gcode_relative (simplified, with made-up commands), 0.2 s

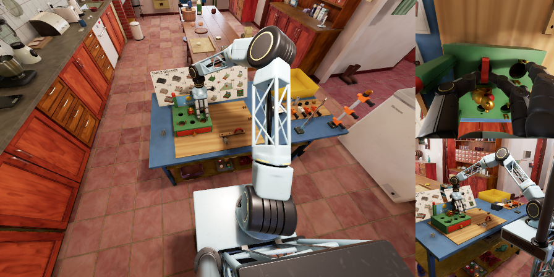R 801 140 137, -2 -1 -100, -100 -7 2, 10, tips 0 -18 176, 30 94 176, 0 15 178, -30 95 176. Base. Camera 12 194 860, 57 -8 -82, -14 -99 0

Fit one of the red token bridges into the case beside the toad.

G91 G1 X-0.2 Y-0.8 Z0.4 A0.0 B0.0 C0.0 S5.6
M100 (thumb) 0.0 -6.2 1.6
M100 (middle) 0.0 9.6 3.6
